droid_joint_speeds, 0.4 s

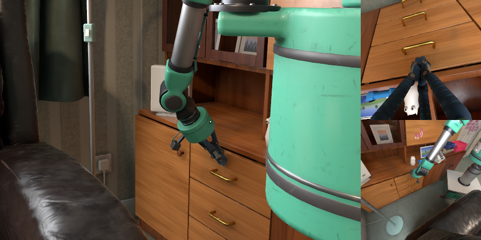R joints -35 65 38 52 -68 42 110, 789 315 103, 44 -45 -78, 35 88 -31, 2. Torso joints 110. Camera -642 167 574, 95 19 -23, 20 -98 2

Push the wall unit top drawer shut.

[-0.08, -0.08, 0.03, 0.07, 0.06, 0.02, 0.02, 0.67, 0.000]
